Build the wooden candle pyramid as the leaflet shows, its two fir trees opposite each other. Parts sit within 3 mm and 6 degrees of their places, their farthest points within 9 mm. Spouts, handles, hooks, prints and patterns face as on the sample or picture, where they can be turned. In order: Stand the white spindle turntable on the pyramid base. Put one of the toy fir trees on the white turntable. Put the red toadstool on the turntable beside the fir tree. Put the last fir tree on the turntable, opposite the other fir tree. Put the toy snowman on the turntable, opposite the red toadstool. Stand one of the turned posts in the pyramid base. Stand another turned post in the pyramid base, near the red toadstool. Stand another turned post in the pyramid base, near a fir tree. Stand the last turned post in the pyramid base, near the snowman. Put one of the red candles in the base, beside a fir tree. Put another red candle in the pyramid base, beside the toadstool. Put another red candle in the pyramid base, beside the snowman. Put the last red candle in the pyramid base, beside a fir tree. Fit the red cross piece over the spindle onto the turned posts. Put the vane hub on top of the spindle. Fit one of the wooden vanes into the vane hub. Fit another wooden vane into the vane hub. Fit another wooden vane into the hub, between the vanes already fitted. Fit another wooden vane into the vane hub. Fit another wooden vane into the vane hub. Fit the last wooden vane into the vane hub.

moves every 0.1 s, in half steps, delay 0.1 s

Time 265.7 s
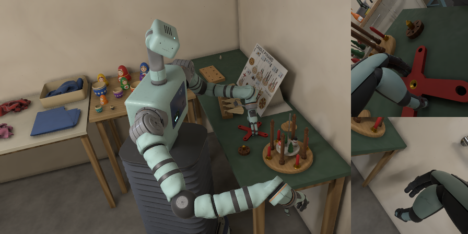C535 R568738426500600500590500543035t512515604i518563606m504563605e475702415 L562771584500600500491500600057t513496605i518427605m503425605e498726640

Lt499497500i500506500m500505500
Lt500502500i500505500m500505500
Li500505500m500505500
Li500499500m500505500
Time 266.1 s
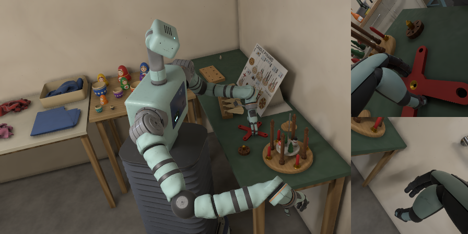C535 R568738426500600500590500543035t512515604i518563606m504563605e475702415 L562771584500600500491500600051t513494605i518432605m503429605e498726640

Lt500496500i500502500m500501500
Lt500487499i500507499m500502499
Lt501479498i500513498m500504499
Lt501479497i500513498m500506499
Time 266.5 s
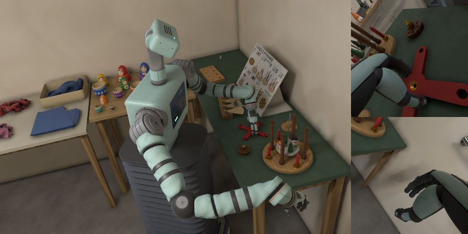C535 R568738426500600500590500543035t512515604i518563606m504563605e475702415 L562771584500600500491500600048t513493605i518433605m503431605e498726640

Lt501479497i500514498m500509499
Lt501479497
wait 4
L499498498
hold
hold
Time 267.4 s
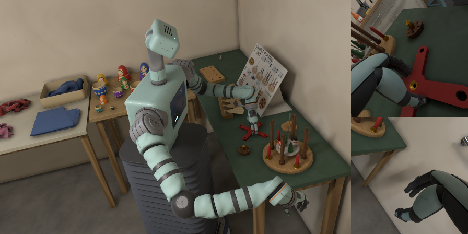C535 R568738426500600500590500543035t512515604i518563606m504563605e475702415 L562771584500600500491500600046t513492605i518435605m504432605e498726639

hold
L500482497
L503462495e511492504
L510438484500498500500
L520418471500496500500
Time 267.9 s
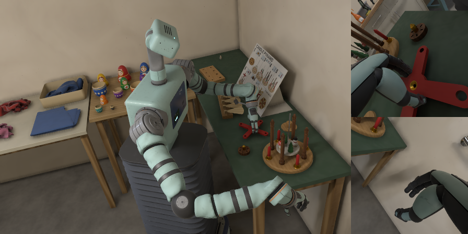C535 R568738426500600500590500543035t512515604i518563606m504563605e475701415 L563763582500600500491500600046t513491605i518435605m504432605e500724641

L525406461
L527402457500498500500e568464498
L527404454500498500500e570464491
L529404450e574460486
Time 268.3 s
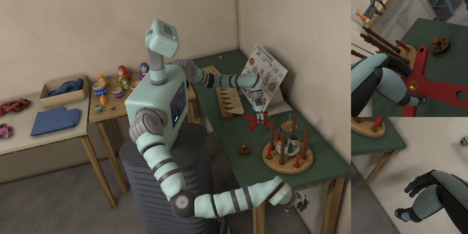C535 R568738426500600500590500543035t512515604i518563606m504563605e475701415 L568745574500600501489499599046t513491605i518435605m504432605e511718641

L530406449498498501500e577456480
L530406449498496501500e576454473
L529410444e574456464
L531412440499498498500e572454456
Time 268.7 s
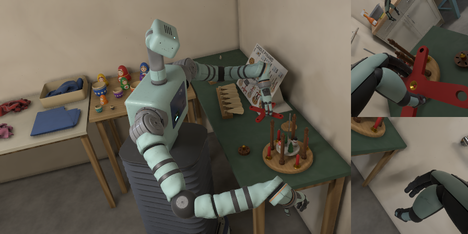C535 R568738426500600500590500543035t512515604i518563606m504563605e475701415 L576723561499600500487499599046t513491605i518435605m504432605e532705635

L533416436499498498500e570454447
L535420432499496498500e567454439
L535428427e563458429
L536438421499496498500e556462420
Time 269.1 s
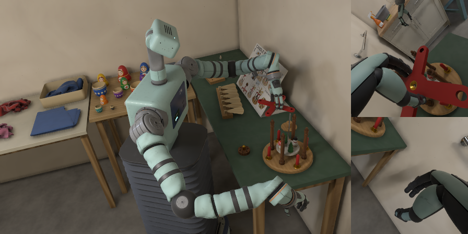C535 R568738426500600500590500543035t512515604i518563606m504563605e475701415 L584706546499600501485499599046t513491605i518435605m504432605e547695622

L534462419e545476416
L531486425499496498500
L522508445
L513518469
